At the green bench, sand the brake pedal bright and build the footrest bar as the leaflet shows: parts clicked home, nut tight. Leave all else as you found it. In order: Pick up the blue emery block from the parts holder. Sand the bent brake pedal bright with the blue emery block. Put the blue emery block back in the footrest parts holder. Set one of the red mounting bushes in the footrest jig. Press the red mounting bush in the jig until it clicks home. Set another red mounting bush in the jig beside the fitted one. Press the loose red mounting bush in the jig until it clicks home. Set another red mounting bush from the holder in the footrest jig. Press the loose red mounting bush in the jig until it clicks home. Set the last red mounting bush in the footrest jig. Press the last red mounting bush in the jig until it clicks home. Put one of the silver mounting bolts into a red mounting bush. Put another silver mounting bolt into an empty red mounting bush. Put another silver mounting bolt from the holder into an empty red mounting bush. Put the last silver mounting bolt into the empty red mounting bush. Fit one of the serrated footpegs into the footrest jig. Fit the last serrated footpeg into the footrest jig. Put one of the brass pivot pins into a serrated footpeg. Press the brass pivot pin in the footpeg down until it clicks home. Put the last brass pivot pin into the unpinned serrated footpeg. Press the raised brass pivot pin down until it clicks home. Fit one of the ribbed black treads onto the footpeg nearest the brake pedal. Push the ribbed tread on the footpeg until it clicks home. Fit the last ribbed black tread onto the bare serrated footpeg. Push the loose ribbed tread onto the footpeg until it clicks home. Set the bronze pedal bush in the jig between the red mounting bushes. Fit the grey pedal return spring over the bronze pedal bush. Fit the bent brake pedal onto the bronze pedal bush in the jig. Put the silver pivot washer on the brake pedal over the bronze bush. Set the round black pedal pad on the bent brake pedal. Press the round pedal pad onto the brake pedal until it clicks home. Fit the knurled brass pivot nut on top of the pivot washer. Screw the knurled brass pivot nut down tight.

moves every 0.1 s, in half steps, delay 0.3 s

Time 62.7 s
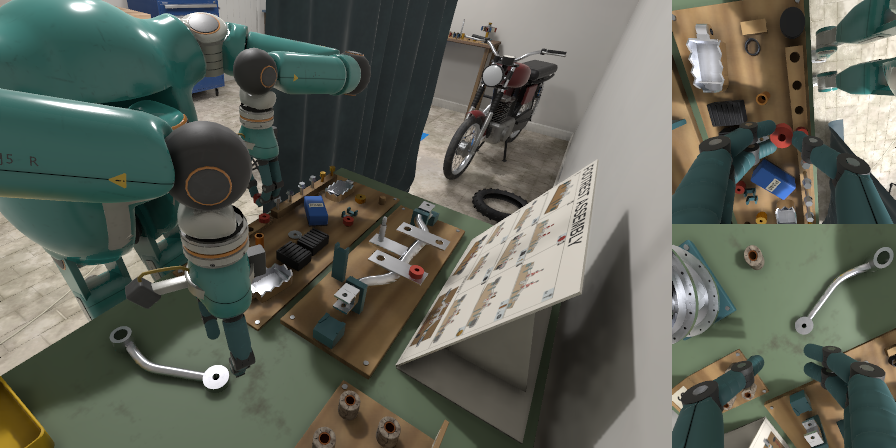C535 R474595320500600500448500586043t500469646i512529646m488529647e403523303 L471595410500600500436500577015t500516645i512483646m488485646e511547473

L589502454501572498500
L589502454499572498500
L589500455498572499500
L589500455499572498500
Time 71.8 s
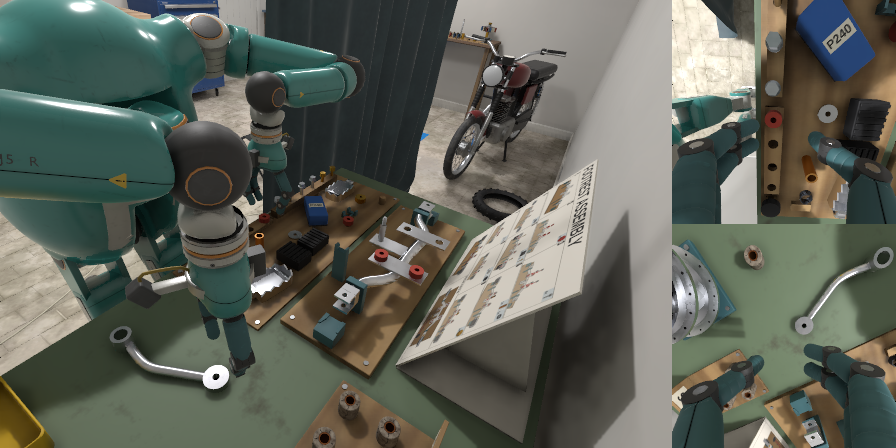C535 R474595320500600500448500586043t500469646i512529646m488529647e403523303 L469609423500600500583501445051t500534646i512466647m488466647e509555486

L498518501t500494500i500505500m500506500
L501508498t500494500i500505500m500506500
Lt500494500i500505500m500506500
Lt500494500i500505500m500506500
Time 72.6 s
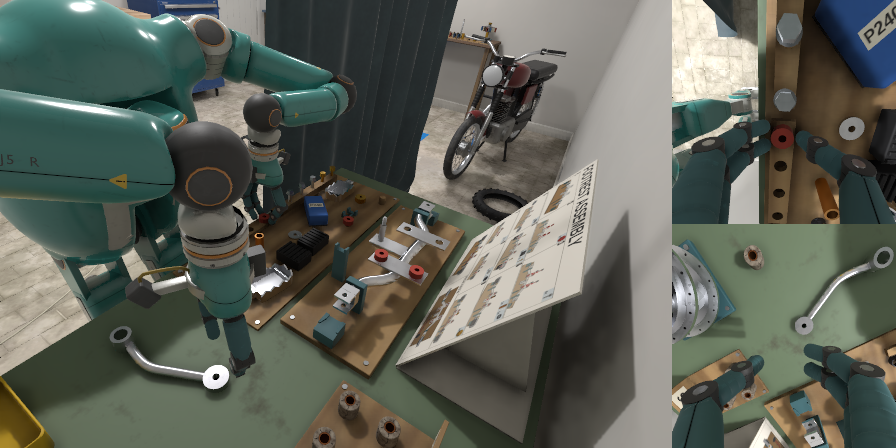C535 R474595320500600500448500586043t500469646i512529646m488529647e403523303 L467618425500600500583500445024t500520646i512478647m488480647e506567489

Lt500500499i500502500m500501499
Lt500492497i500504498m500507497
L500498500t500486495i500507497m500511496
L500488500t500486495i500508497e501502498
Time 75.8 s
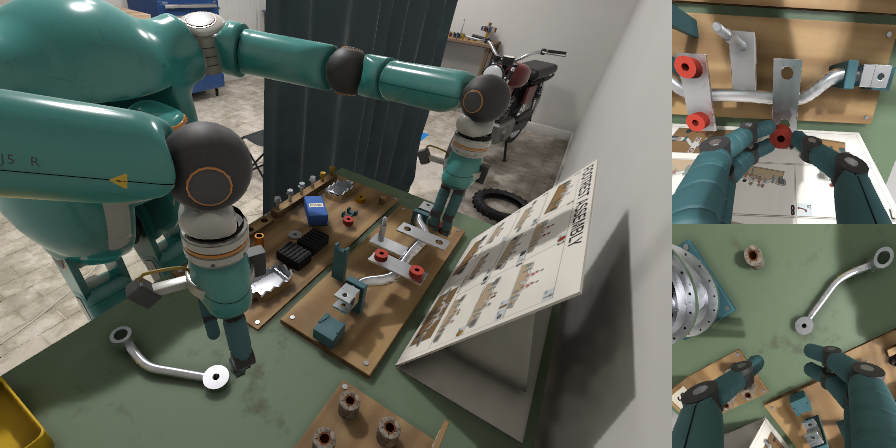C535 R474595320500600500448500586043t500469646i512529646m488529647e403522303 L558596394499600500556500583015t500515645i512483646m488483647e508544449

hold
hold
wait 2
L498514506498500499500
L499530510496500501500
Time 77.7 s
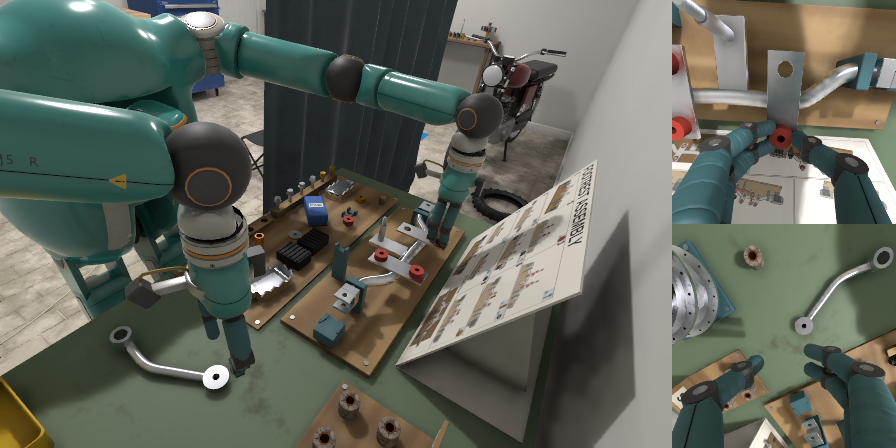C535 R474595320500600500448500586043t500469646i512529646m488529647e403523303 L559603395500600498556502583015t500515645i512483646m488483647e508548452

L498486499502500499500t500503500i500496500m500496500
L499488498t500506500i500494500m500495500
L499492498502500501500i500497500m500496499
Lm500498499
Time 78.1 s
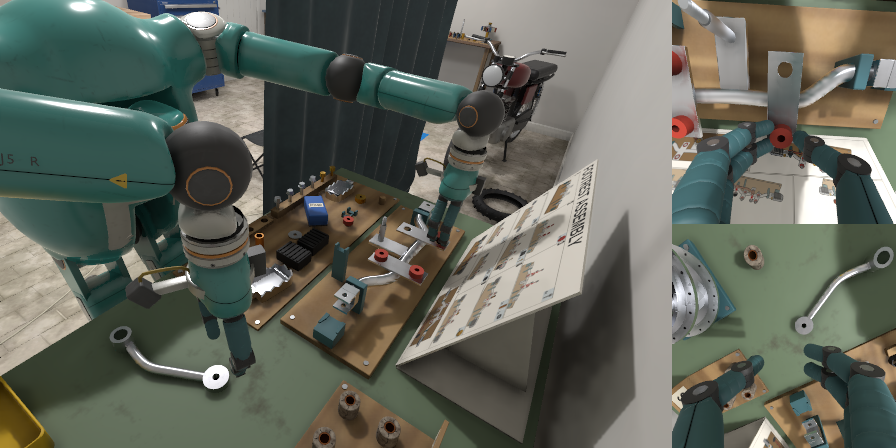C535 R474595320500600500448500586043t500469646i512529646m488529647e403522303 L559601395500600498556502583022t500519646i512480646m488480647e508547452

hold
hold
Lt500495500i500504500m500504500
Lt500494499i500505500m500505500
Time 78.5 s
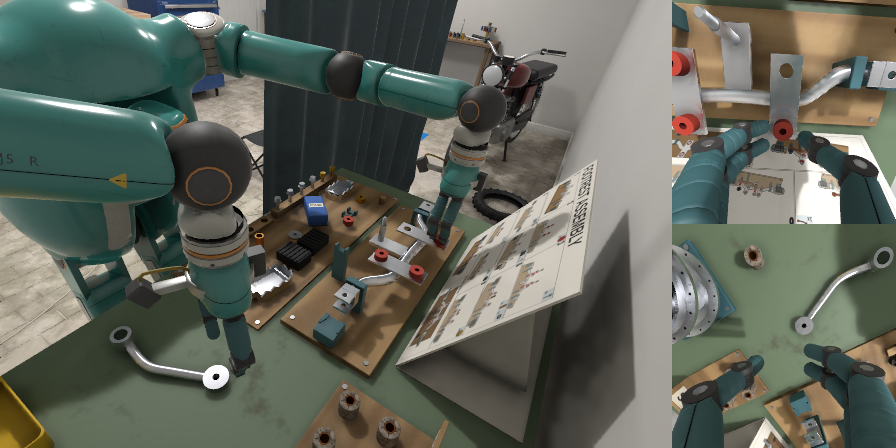C535 R474595320500600500448500586043t500469646i512529646m488529647e403522303 L558599395500600500556500583030t500524646i512476647m488476647e508546451

Lt500494499i500505500
Lt500494500i500505500m500505500
Li500505500m500505500
Lt500496500i500505500m500505500
Lt500495500i500505500m500505500
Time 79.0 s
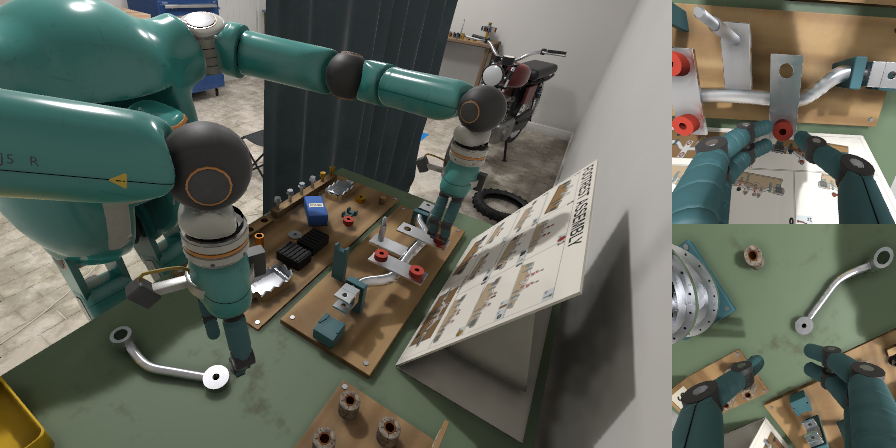C535 R474595320500600500448500586043t500469646i512529646m488529647e403522303 L558599395500600500556500583021t500519645i512481647m488480646e508546451

Li500505500m500505500
Lt500497499i500503499m500503499
L500502500t500486494i500511496m500511496
L500508500t500496498i500503499m500503499
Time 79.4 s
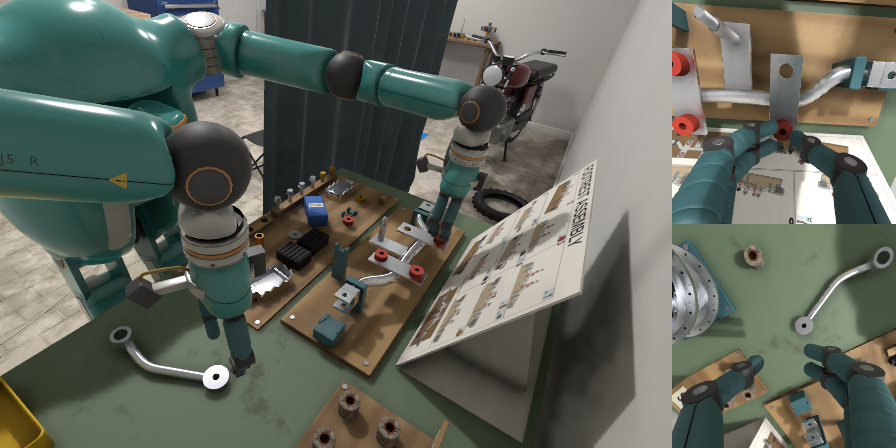C535 R474595320500600500448500586043t500469646i512529646m488529647e403522303 L558599395500600500556500583009t500512645i512487647m488487647e508546451

L500514500t500491496i500507497m500507497
L500514500t500507503i500496502m500497502
L500514500
L502520501i500494503m500495503
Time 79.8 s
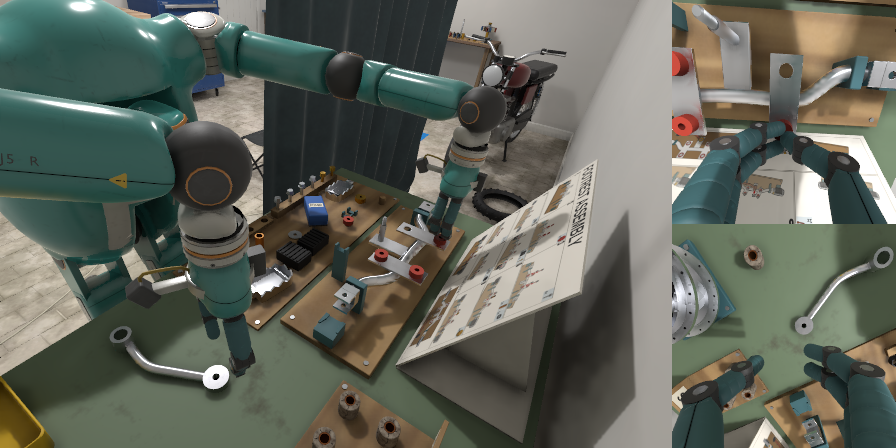C535 R474595320500600500448500586043t500469646i512529646m488529647e403522303 L558600395500600500556500583000t500504642i512494645m488493644e508546451

L502526501502500501500t500507503i500494503m500494503
L501530502t500508504i500493504
L501530502t500509504i500492504m500492504
Lt500510505i500491505
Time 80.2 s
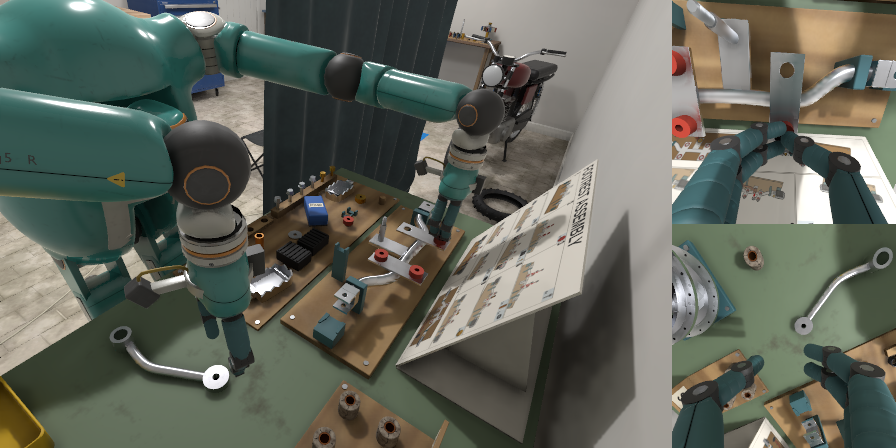C535 R474595320501600500448500586043t500469646i512529646m488529647e403523303 L558601395500600499556501583000t500505643i512494644m488494644e508547450

Lt500511505i500490505m500491505
Lt500513505i500489505m500490505
L504500499500500500500t500518505i500483505m500484505
L499488502502496501500t500529504i500472504m500473504
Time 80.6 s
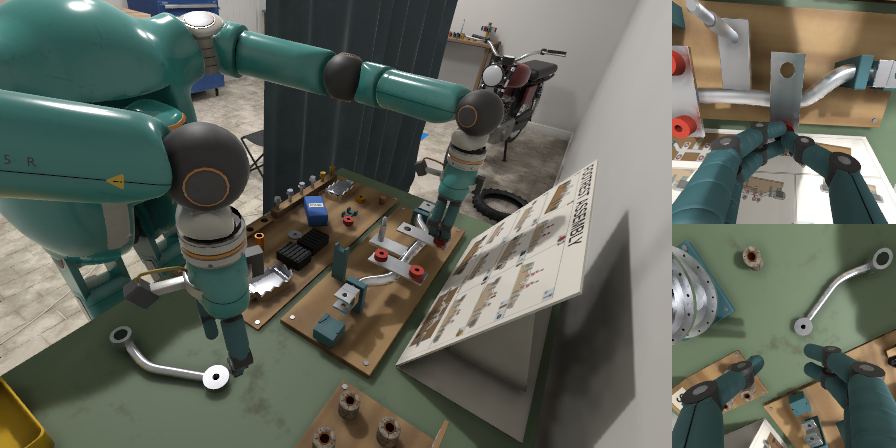C535 R474595320500600501448500586043t500469646i512529646m488529647e403523303 L558601395501600499556500583000t500506643i512494644m488494645e508547450

L488478505500490500500t500534501i500463501m500463501
L467478524500468500500t500520498i500474498m500474498
L445492541500446500500t500506498i500491498m500490498
L436506551499434502500i500502499m500501499
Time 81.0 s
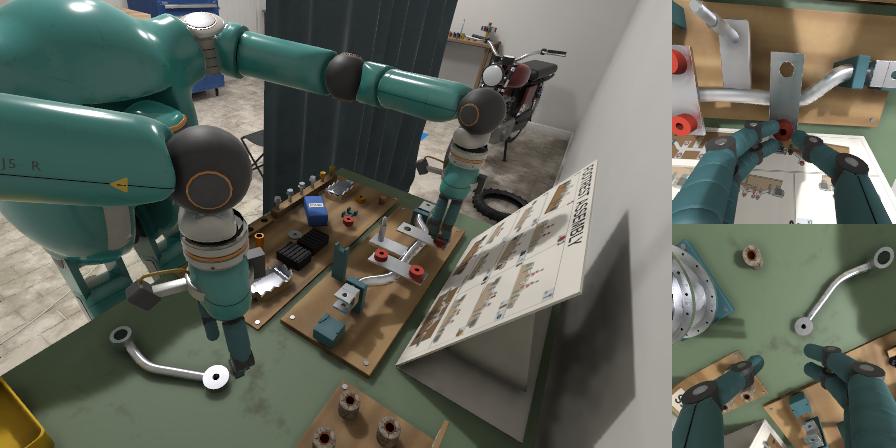C535 R474595320500600501448500586043t500469646i512529646m488529647e403523303 L558600395500600500555500584024t500522647i512481648m488482648e508547450

L434510555499430502500m500504500
L429510555499426502500i500503500m500503500e497514588
L427508555499424502500t500499500e492508583
L428508553499424502500
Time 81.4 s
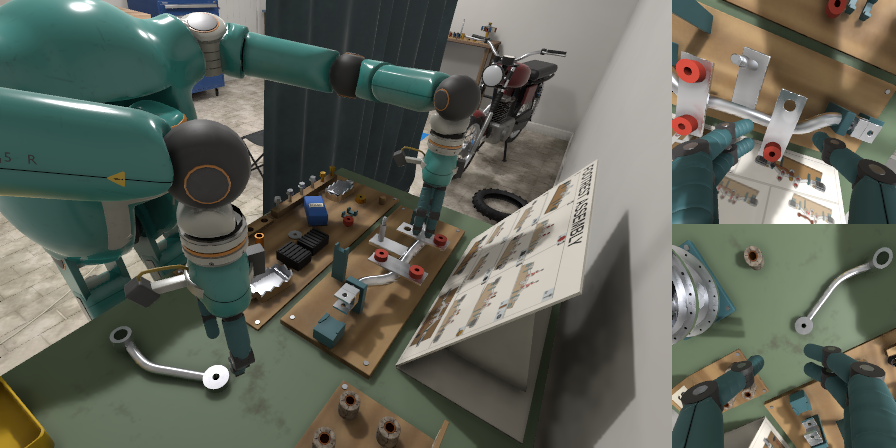C535 R474594320501600500448500586043t500469646i512529646m488529647e403522303 L546598404501600500516500599062t500539645i512461647m488461647e510551472

L430512554499426502500
L432516554499426502500
L435520551499428502500
L441528542499440502500
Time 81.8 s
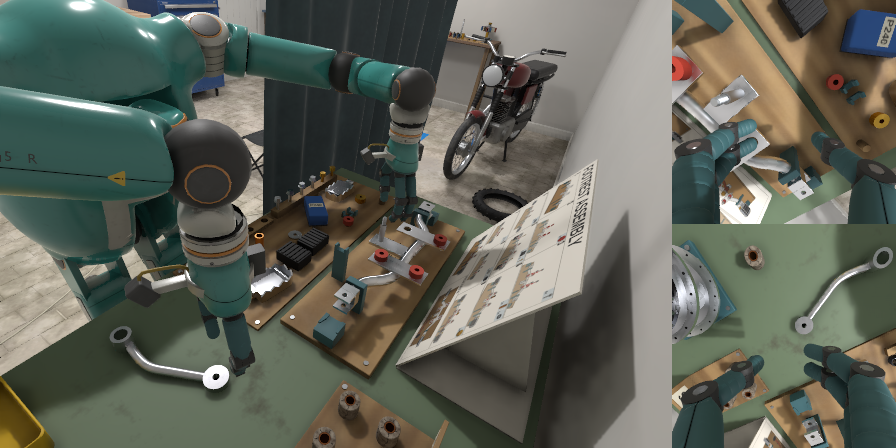C535 R474595320501600500448500586043t500469646i512529646m488529647e403522304 L531600416501600500460501592059t500539645i512462647m488462647e508553490

L454532533501452502500
L474524520501470502500
L492512508
hold
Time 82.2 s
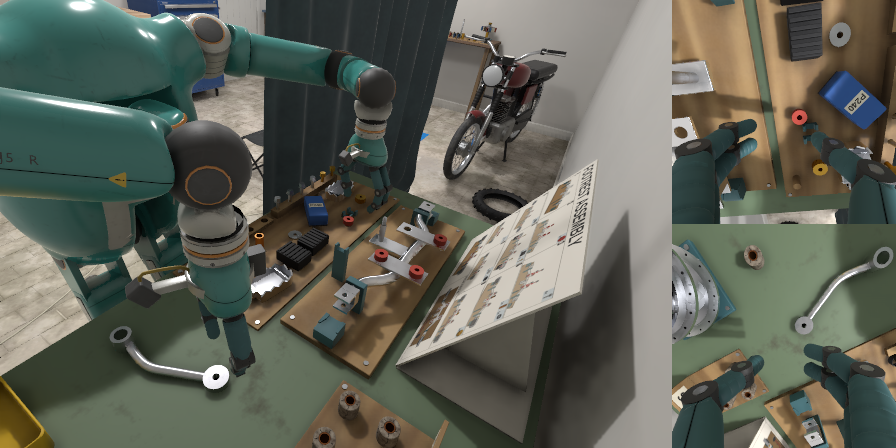C535 R474595320501600500448500586043t500469646i512529646m488529647e403522304 L517605427501600500422501563059t500538645i512462647m488463647e504555502

hold
hold
hold
hold
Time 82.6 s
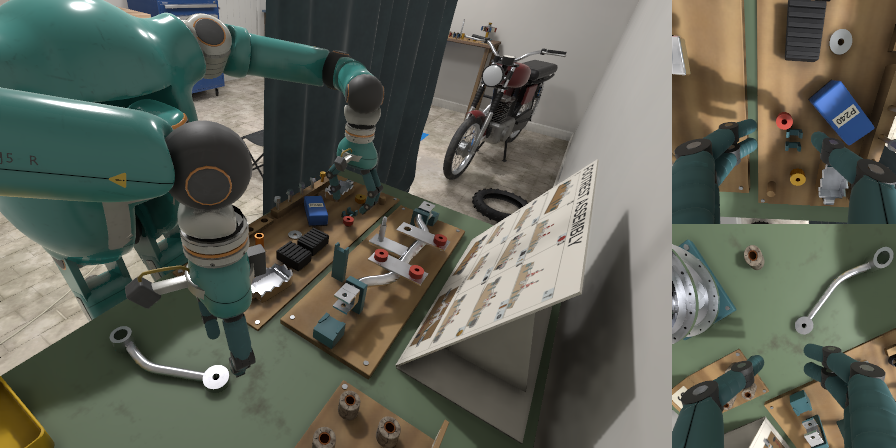C535 R474595320501600500448500586043t500469646i512529646m488529647e403522304 L515607429500600500417500555059t500538645i512462647m488463647e504555503

L498514499t500495500i500505500m500505500
L498530501
L499540502t500495500i500505500m500505500
L499542502t500495500i500505500m500506500
L499538502t500495500i500505500m500506500
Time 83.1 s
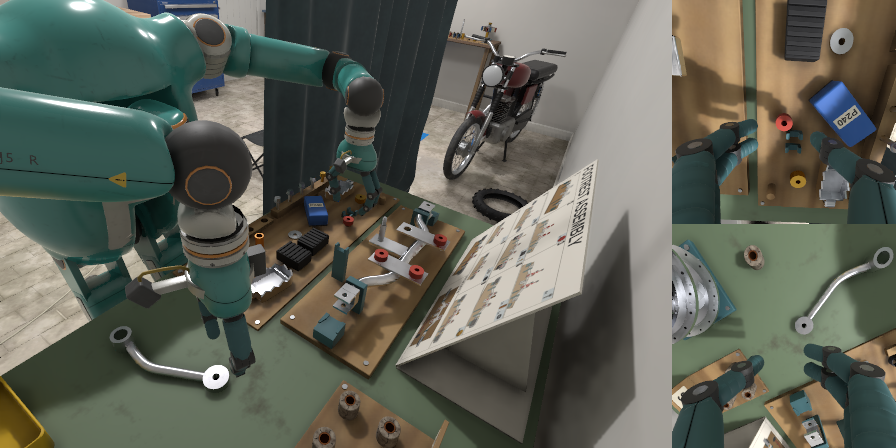C535 R474595320500600500448500586043t500469646i512529646m488529647e403522304 L515610429500600500417500555052t500535645i512466647m488466647e504556503

L499530502t500495500i500506500m500506500
L500518500t500495500i500506500m500506500
L500508500t500495500i500506500m500506500
Lt500495500i500506500m500506500
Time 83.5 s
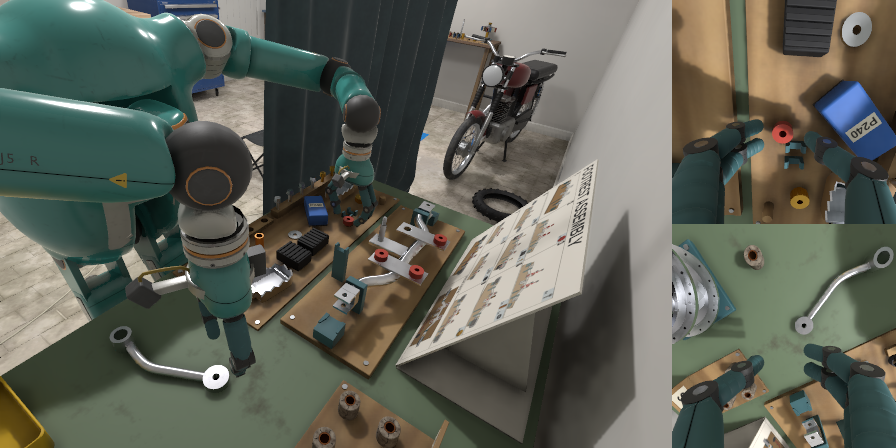C535 R474595320500600500448500586043t500469646i512529646m488529647e403522304 L515618429500600500417500555041t500529645i512471647m488472647e503560503

Lt500495500i500506500m500506500
Lt500495500i500506500m500506500
Lt500495500i500506499m500506499
Lt500495500i500506499m500506499
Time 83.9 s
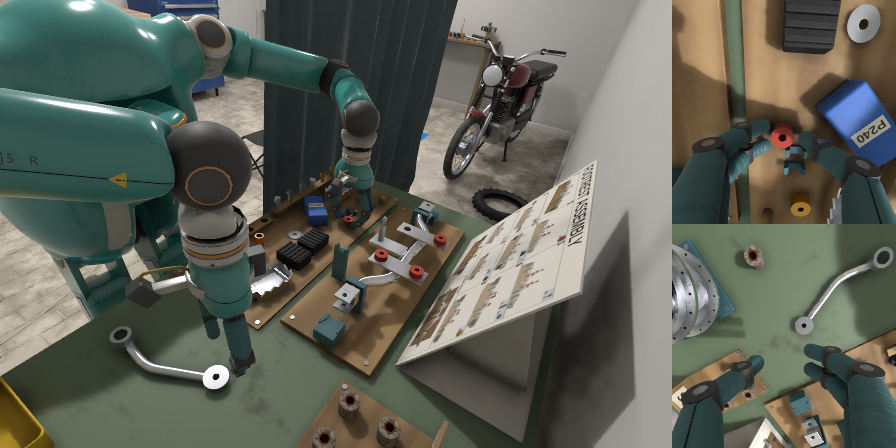C535 R474595320500600500448500586043t500469646i512529646m488529647e403522304 L515619429500600500417500555027t500523645i512478647m488479647e502561503

Lt500495500i500505500m500506500
Lt500499500i500500501m500501500
Lt500494497i500504498m500504498
L500498500t500488495i500508496m500509496
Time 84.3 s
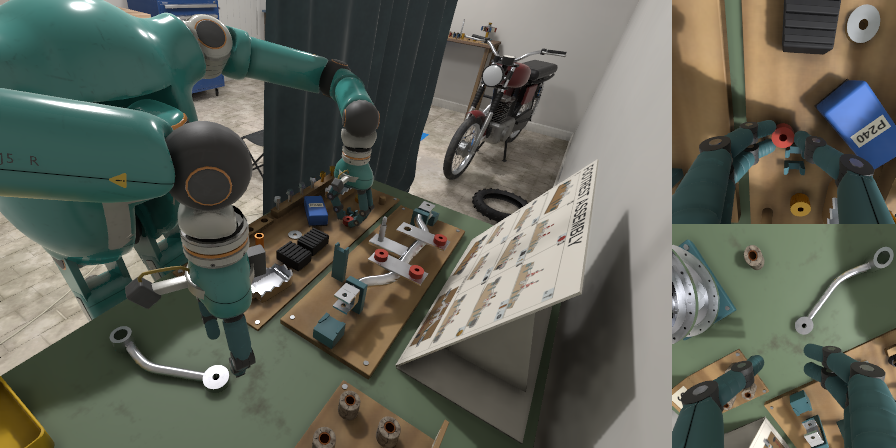C535 R474595320500600500448500586043t500469646i512529646m488529647e403522304 L515619429500600500417500555018t500519646i512484646m488484647e502561503

L501488498t500485494i500511495m500512495
L501474496500502500500
L508464492500514500500
L519460484500530500500i500511496
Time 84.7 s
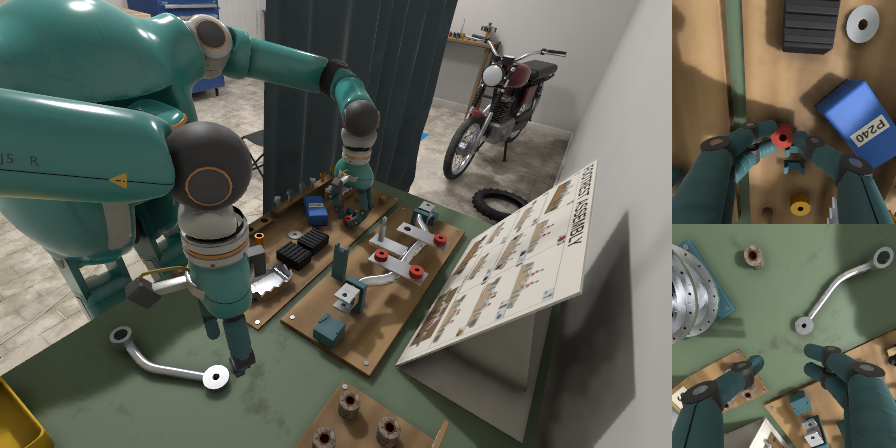C535 R474595320500600500448500586043t500469646i512529646m488529647e403522304 L515618429500600500417500555016t500518645i512484646m488485646e502560503

L529462477500544500500
L534468472500554500500
L537474469500558500500
L537478469500558500500
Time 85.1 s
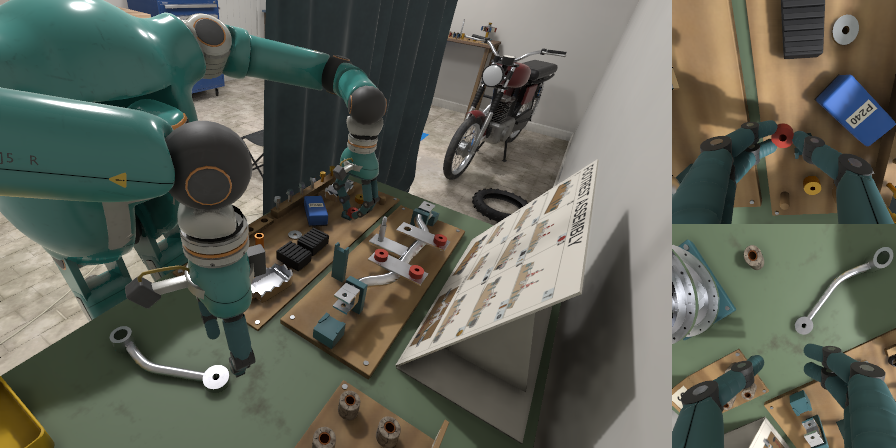C535 R474595320500600500448500586043t500469646i512529646m488529647e403522304 L518610426500600500430500571015t500517645i512485646m488485646e505557500

L536480468500558500500
L536480468501558498500
L537482471501556498500
L537482471500558500500
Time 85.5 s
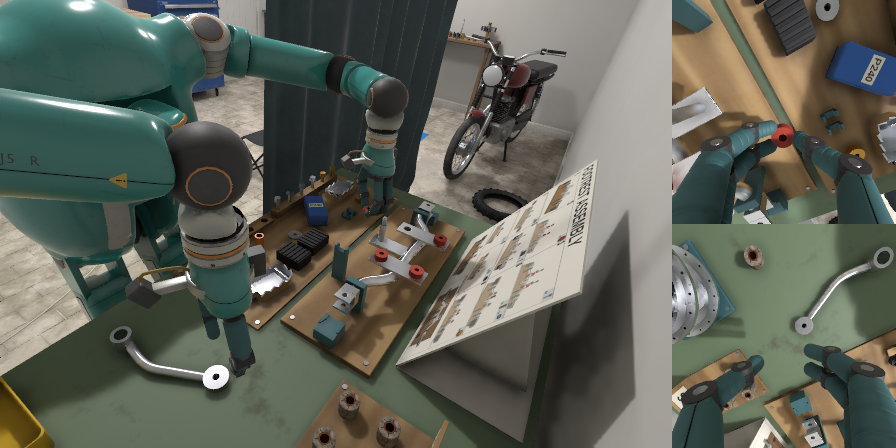C535 R474595320500600500448500586043t500469646i512529646m488529647e403522304 L526605420500600500462500592015t500517645i512485646m488485646e507555493

L537482471500558500500e508482461
L535482470501558498500e508480461
L536482468501556498500
L534482472500554500500
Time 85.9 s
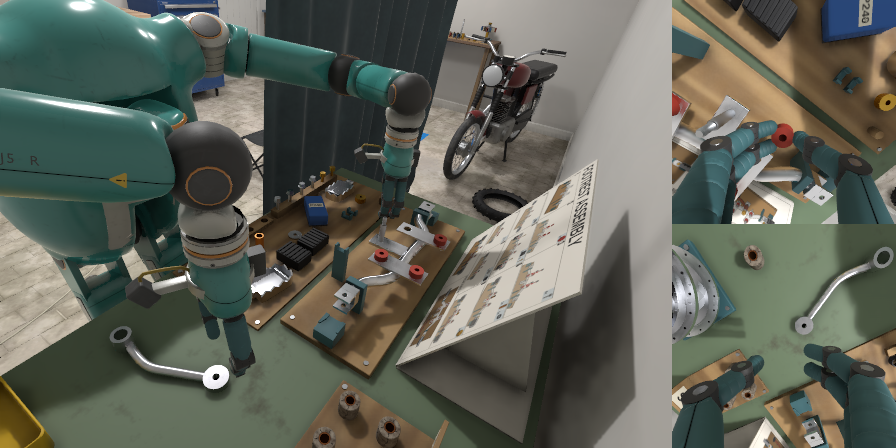C535 R474595320500600500448500586043t500469646i512529646m488529647e403522304 L534601413500600500505500600015t500517645i512485646m488485646e509553484

L530484475498546499500
L522490481498536499500
L511494490500520500500
hold
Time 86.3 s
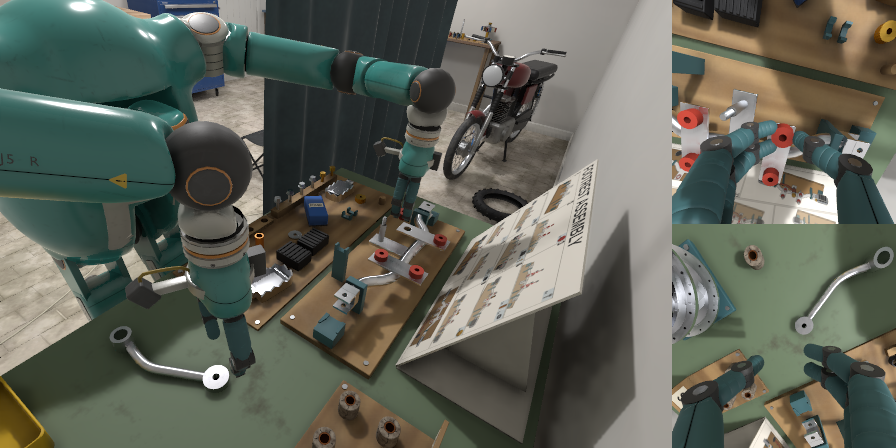C535 R474595320500600500448500586043t500469646i512529646m488529647e403522303 L541597406500600500544500590015t500517645i512485646m488485646e510549475

L500500500501500498500
hold
hold
hold
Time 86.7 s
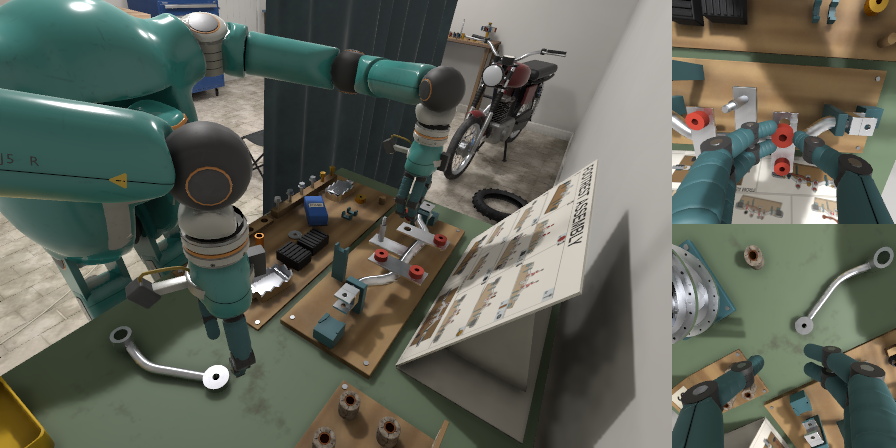C535 R474595320500600500448500586043t500469646i512529646m488529647e403522303 L543596404500600500555500583015t500517645i512485646m488485646e511548471

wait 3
L499514502499500504500
L500526506498500508500
L501528502
L504522499
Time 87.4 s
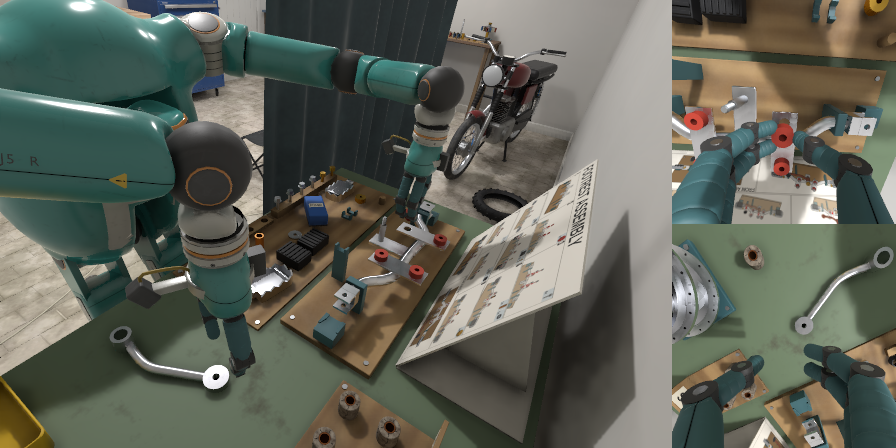C535 R474595320500600500448500586043t500469646i512529646m488529647e403522303 L543597405499600500555501583015t500517645i512485646m488485646e511549472

L504518499
L502512499
L501506498
L500502500
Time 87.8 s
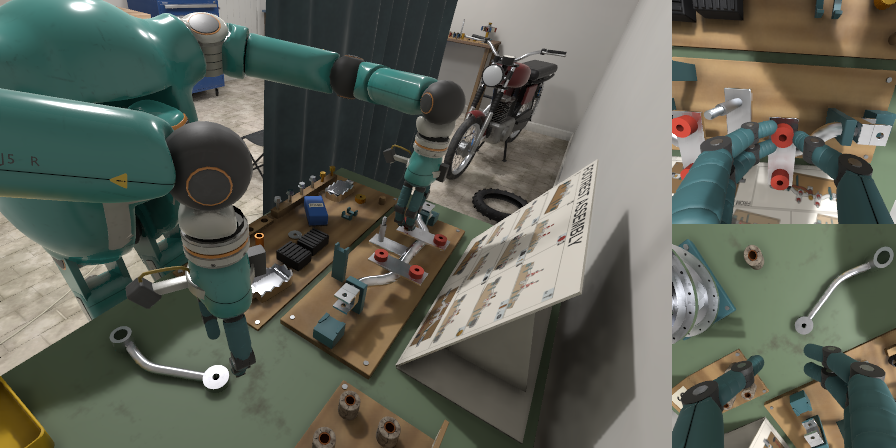C535 R474595320500600500448500586043t500469646i512529646m488529647e403522303 L544602405497600499555502583015t500517645i512485646m488485646e510552471

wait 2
Lt500489496i500508497m500509497
L500498500t500496499i500503499m500503499
L500496500t500501500i500499500m500499500
L500494500t500502500i500498500m500498500
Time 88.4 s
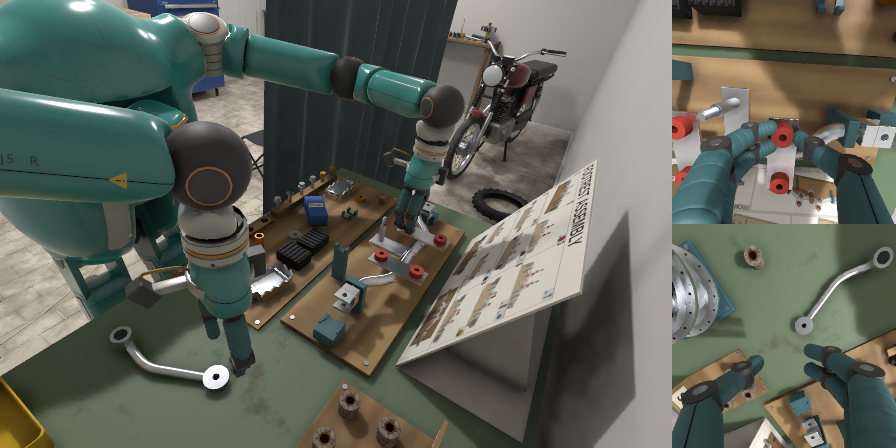C535 R474595320500600500448500586043t500469646i512529646m488529647e403522303 L544603405497600499555502583016t500517645i512485646m488485646e510552471

L500490500t500503500i500497500m500497500
L500486500501500498500t500504500i500496500m500496500
L500488500501500496500t500504500i500495500m500494500
L499492502502500494500
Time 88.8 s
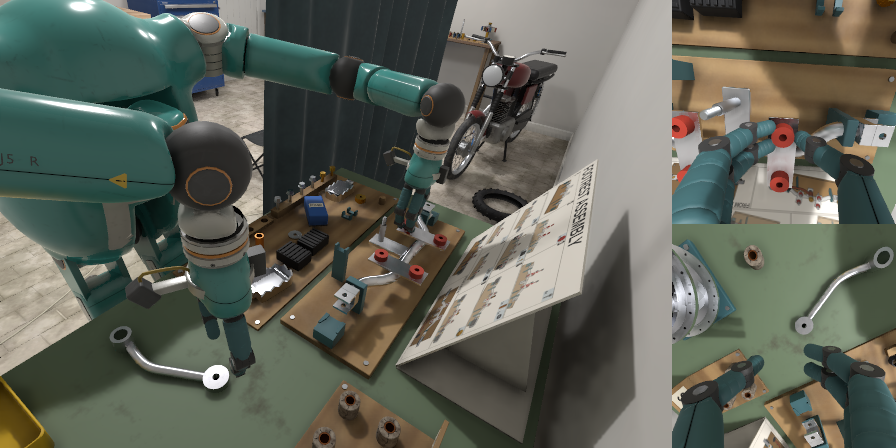C535 R474595320500600500448500586043t500469646i512529646m488529647e403522303 L544602405497600499555502583021t500520645i512482646m488483647e510551471

L499496502i500497500
hold
hold
Lt500496500i500504500m500504500
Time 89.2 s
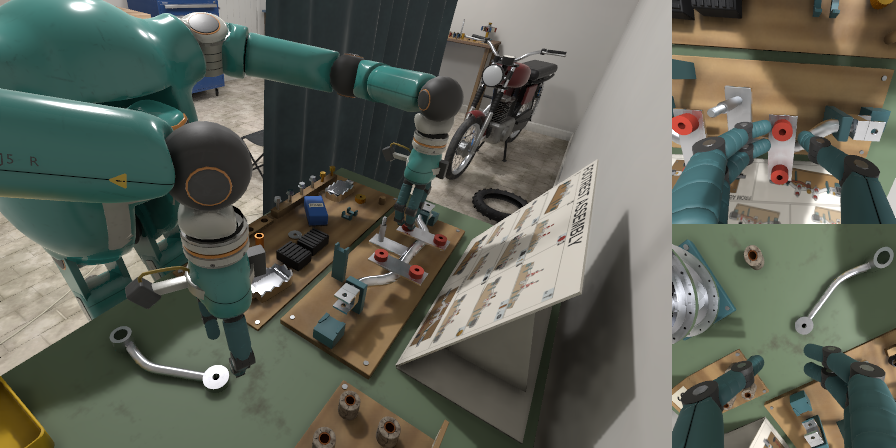C535 R474595320500600500448500586043t500469646i512529646m488529647e403522303 L544599405500600500555500583030t500524645i512477646m488477647e510550472

Lt500495500m500505500
Lt500495500i500504500m500505500
Lt500495500i500504500m500505500
Lt500495500i500504500m500505500
Lt500495500i500504500m500505500
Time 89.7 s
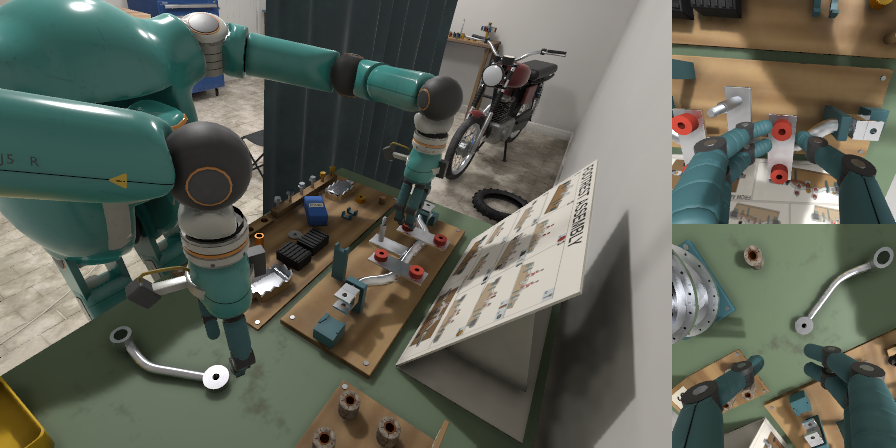C535 R474595320500600500448500586043t500469646i512529646m488529647e403522303 L544599405500600500555500583022t500520645i512480646m488481647e510550472

Lt500495500i500504500m500505500
Lt500496500i500504500m500505500
Li500504500
Lt500499500i500500501m500501500
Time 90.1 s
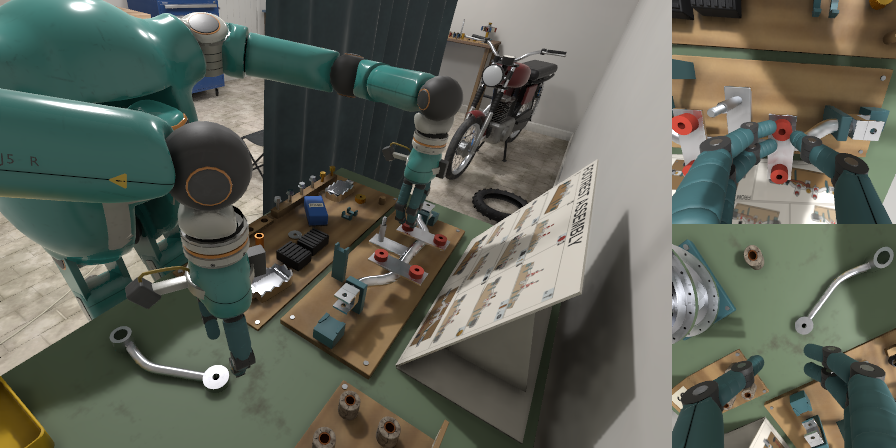C535 R474595320500600500448500586043t500469646i512529646m488529647e403522303 L544600405500600500555500583012t500514645i512484646m488486647e510550472

L500506500t500493497i500504498m500505498
L500512500t500499500i500503500m500501500
L500516500i500502500
L500516500t500503501m500498501
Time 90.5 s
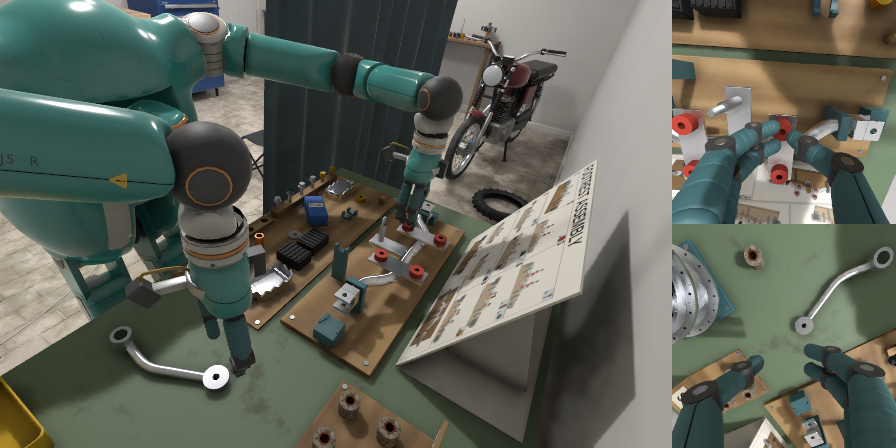C535 R474595320500600500448500586043t500469646i512529646m488529647e403522303 L544600405500600500555500583004t500510645i512488646m488490646e510551472

L502522501t500504501i500500501m500497501
L502528501t500504502m500496502
L501532502i500499502
Lt500500501i500501500m500500501
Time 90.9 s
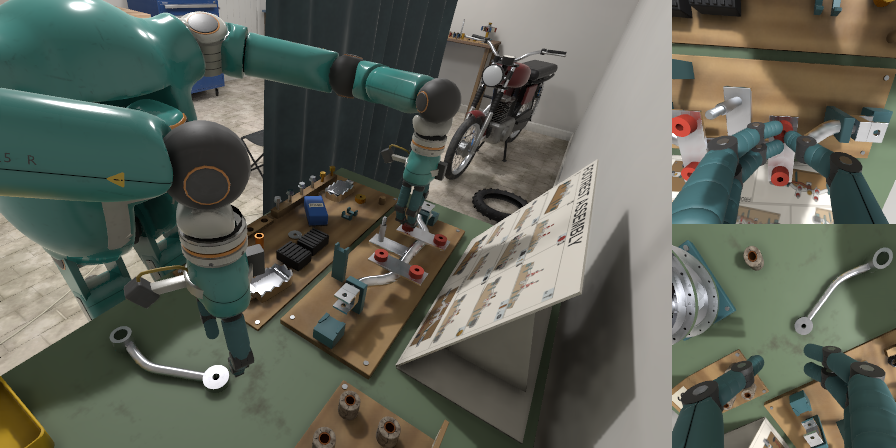C535 R474595320501600500448500586043t500469646i512529646m488529647e403522303 L544601405500600499555500583000t500509644i512491646m488493645e510551472

Lt500494498i500504499m500504499
Lt500490496i500507497m500507497
hold
L502500499
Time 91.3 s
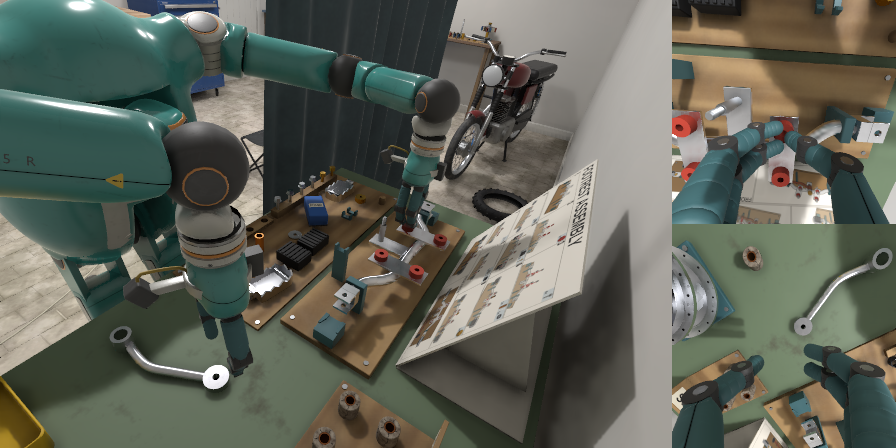C535 R474595320500600501448500586043t500469646i512529646m488529647e403523304 L544601405501600499555500583000t500509644i512491645m488493646e510551472

L498484501t500502500i500496501m500497500
L487472511t500517503i500484503m500483502
L462474540t500526504i500476503m500475503
L441492567t500523503i500479502m500478502
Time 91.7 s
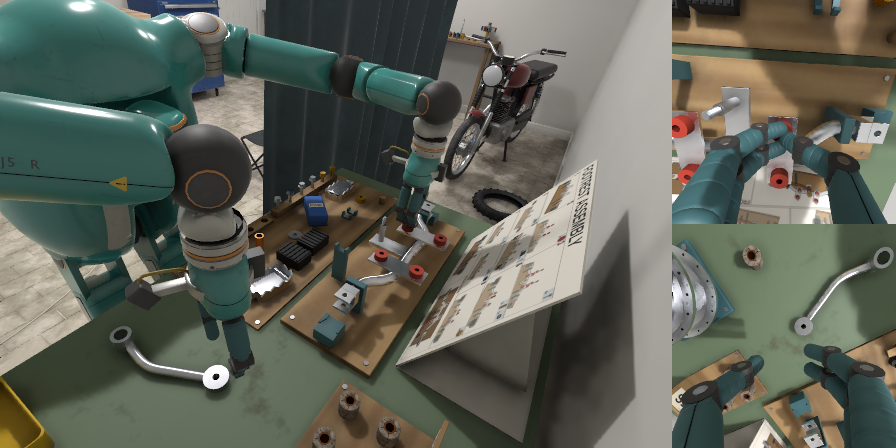C535 R474596320500600501448499586043t500469646i512529646m488529647e403523303 L544601405500600500555500583000t500504642i512495643m488496644e510551472

L432504577
L431506579m500494500
L431506579
L432504577
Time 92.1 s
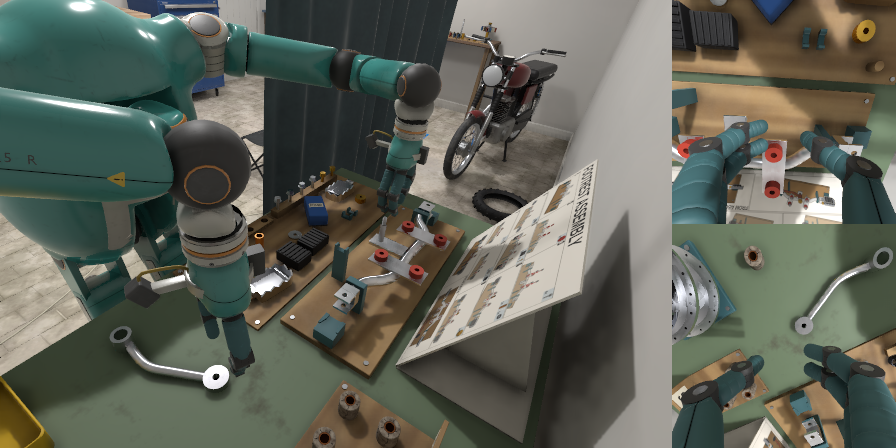C535 R474594320501600500448500586043t500469646i512529646m488529647e403522303 L535597415501600500555500583039t500529646i512473647m488473647e510550483

L429504578
L429506578e458460586
L431506579
L432504577
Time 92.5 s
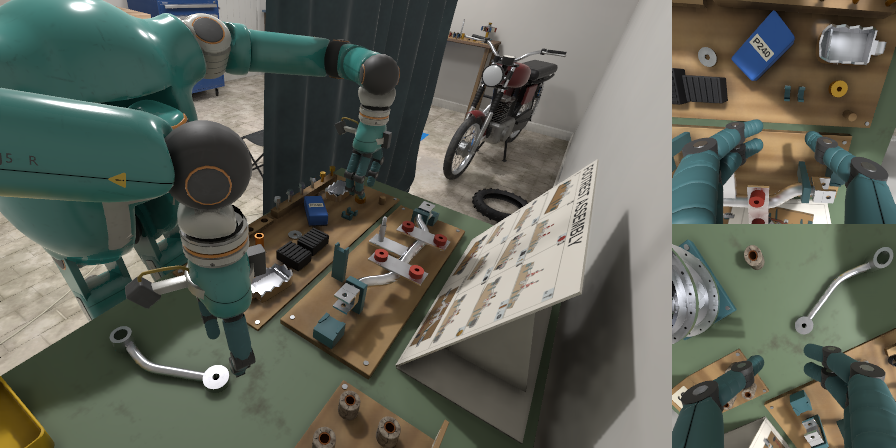C535 R474595320501600500448500586043t500469646i512529646m488529647e403522303 L518598435501600499555500583045t500532646i512469647m488469647e502547509

L432504575
L435504572
L447504560
L458502549
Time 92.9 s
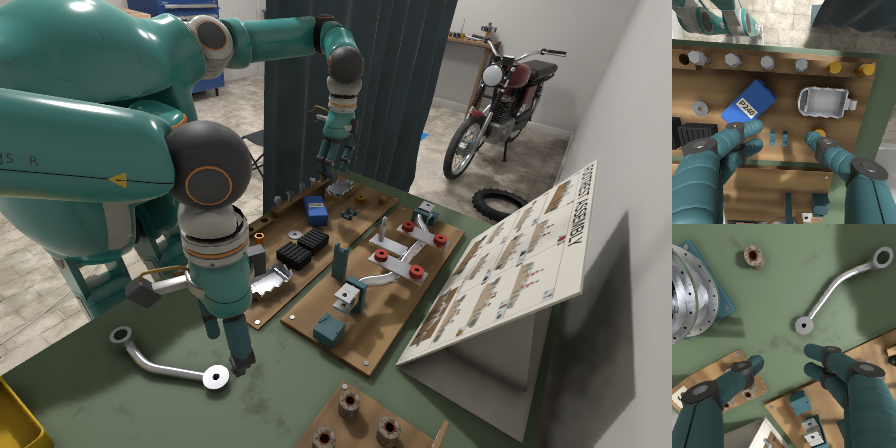C535 R474595320501600500448500586043t500469646i512529646m488529647e403522303 L502599452501600500555500584045t500532646i512469647m488469647e490533526

L478502527
hold
hold
L501500498500502500500
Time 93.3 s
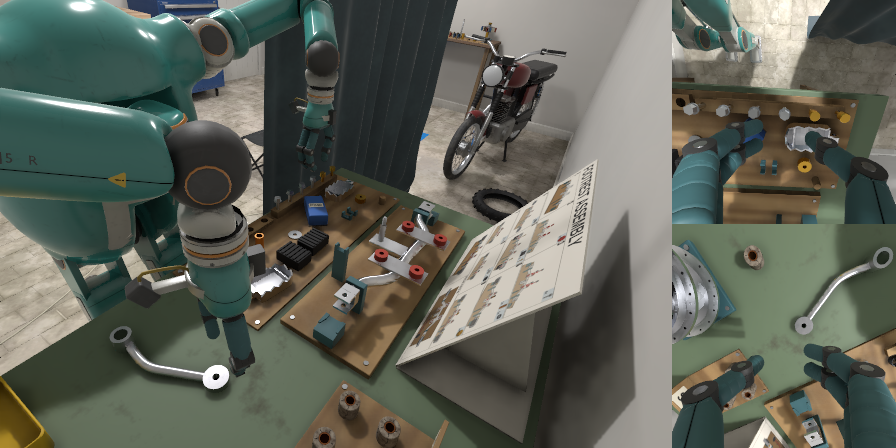C535 R474595320501600500448500586043t500469646i512529646m488529647e403522303 L493600462500600500555500584045t500532646i512469647m488469647e479519532

hold
L500500500
hold
hold
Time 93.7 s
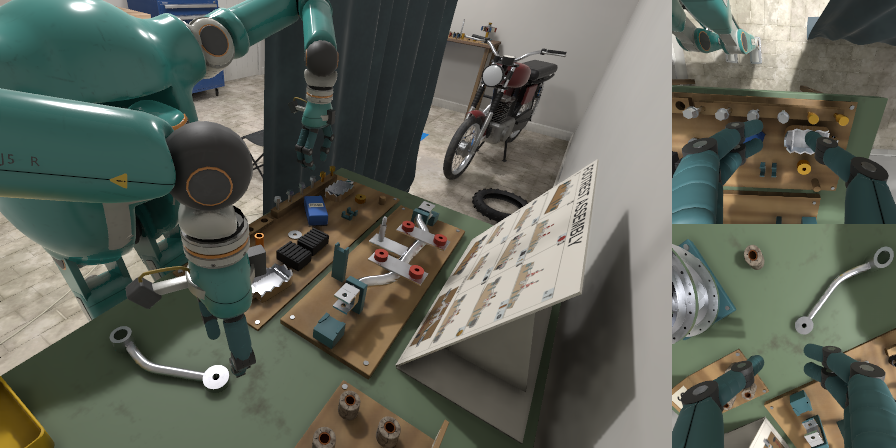C535 R474595320500600500448500586043t500469646i512529646m488529647e403522303 L493600463500600500556500583045t500532646i512469647m488469647e478518532

hold
L499514502498500501500t500495500i500504500m500504500
L498530506495500505500i500505500m500505500
L498540506495500505500t500494500i500505500m500505500
L498542506495500505500t500494500i500505500m500505500
L499538504495500503500t500494500i500505500m500505500
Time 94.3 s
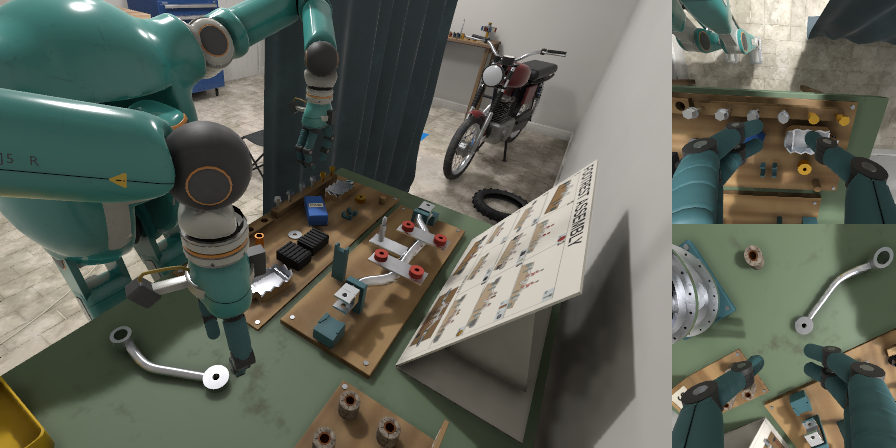C535 R474595320501600500448500586043t500469646i512529646m488529647e403522303 L493601463500600499556501583044t500531646i512470647m488470647e478518533

L499530502t500494500i500505500m500505500
L498518499t500494500i500505500m500505500
L501508498t500494500i500505500m500505500
Lt500494500i500505500m500505500
